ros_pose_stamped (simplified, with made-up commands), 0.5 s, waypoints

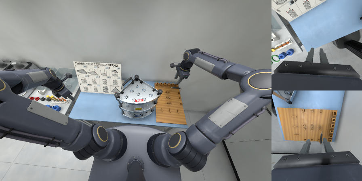R 527 -281 235, 0 0 -100, 99 13 0, 44. L 309 476 231, 0 0 -100, -50 -86 0, 20. Base. Camera 43 6 785, 55 4 -84, 8 -100 0
right_pose: {position: {x: 0.5268, y: -0.2813, z: 0.2352}, orientation: {x: -0.661, y: -0.750, z: 0.000, w: 0.001}}
right_gripper: {position: 0.0445}
left_pose: {position: {x: 0.3092, y: 0.4757, z: 0.2309}, orientation: {x: -0.965, y: 0.261, z: -0.001, w: 0.001}}
left_gripper: {position: 0.0196}
base: {forward: 0.0000, left: 0.0000, turn_left: 0.000}

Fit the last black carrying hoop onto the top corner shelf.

right_pose: {position: {x: 0.5494, y: -0.3356, z: 0.1396}, orientation: {x: -0.706, y: -0.708, z: 0.002, w: 0.000}}
left_pose: {position: {x: 0.3093, y: 0.4754, z: 0.2312}, orientation: {x: -0.965, y: 0.262, z: -0.001, w: 0.001}}
base: {forward: 0.0000, left: -0.0001, turn_left: 0.000}
